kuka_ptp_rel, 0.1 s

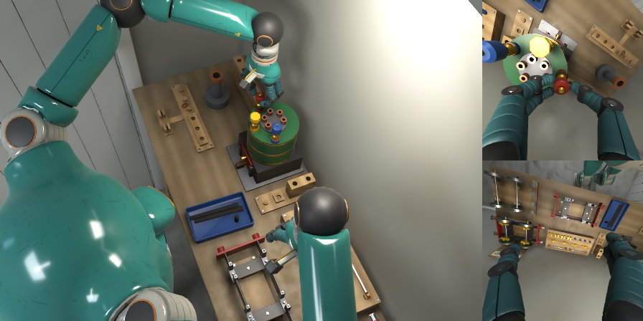R joints 126 98 -73 120 129 -109 -34, 295 -302 405, 1 -1 -100, 0 100 -1, 126, tips 0 -75 146, 12 74 147, -12 74 147. L joints 123 46 -105 75 -59 80 149, 542 118 250, 0 1 -100, -21 98 1, 23, tips 0 20 146, 12 -19 146, -12 -20 147. Torso joints 472. Base. Camera 30 -445 1277, 31 38 -87, 80 -61 2

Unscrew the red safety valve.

L: PTP_REL {A1 -1.07, A2 0.13, A3 1.89, A4 -0.28, A5 -1.24, A6 1.09, A7 -12.23}
L: GRIP(24.3)
L: SET_thumb({thumb_x 0.0, thumb_y 1.0, thumb_z 0.0})
